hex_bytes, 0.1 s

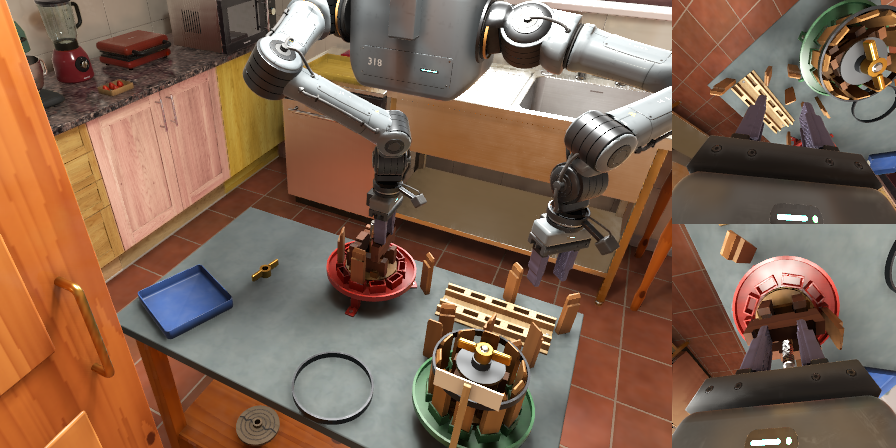R 121 741 1011, 0 100 -1, -47 -1 -88, 37. L 406 629 726, 0 100 0, -96 0 -27, 48. Base. Camera 1731, 0 58 82, 100 0 0

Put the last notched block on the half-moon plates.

7FE80781F800800800B698008008008008008007D5800800800
